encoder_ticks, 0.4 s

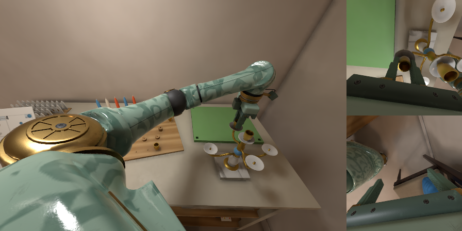R joints -2 8 25 113 139 138 72, 304 -399 772, 0 0 -100, 58 -82 0, 110. L joints 76 22 -53 73 117 -142 -135, 575 184 1013, 0 0 -100, -76 -65 0, 27. Torso joints 345. Base. Head 50 41. Camera 117 65 1390, 48 58 -66, 77 -64 0
2021,2140,2328,3338,3628,3622,2867,110,2914,2302,1441,2878,3384,432,514,27,345,0,0,2048,2618,2515

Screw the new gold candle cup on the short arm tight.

2021,2140,2328,3338,3628,3622,2867,110,2916,2303,1436,2874,3385,438,532,38,345,0,0,2048,2618,2515
